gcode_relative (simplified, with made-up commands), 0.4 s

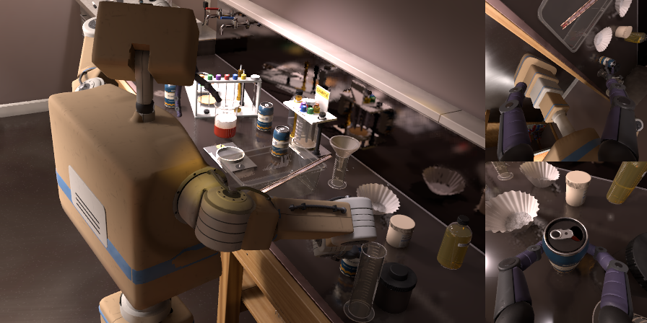R 595 -144 87, 79 18 -59, 23 -97 0, 58, tips 0 -39 146, 0 36 146. L 408 422 354, 17 -50 -85, 54 -67 50, 126, tips 0 74 146, 0 -74 147. Base. Camera -423 -883 1059, 53 68 -50, 81 -59 7

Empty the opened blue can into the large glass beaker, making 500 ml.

T1 G91 G1 X-0.4 Y0.0 Z4.2 A0.0 B0.0 C0.0 S42.0
T1 M100 (thumb) 0.0 4.8 -1.3
T1 M100 (index) 0.0 -4.4 -1.8
